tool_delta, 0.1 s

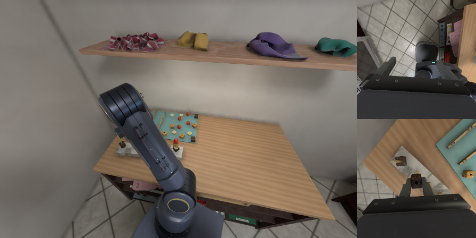R -312 612 476, -12 99 13, 74 0 68, 27. L -466 292 -130, 0 100 0, 44 0 90, 110. Base. Head -64 43. Camera 1577, 0 69 73, 100 0 0

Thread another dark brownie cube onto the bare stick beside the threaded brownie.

R496500521500500500498 L501500500500500500500 B500500500
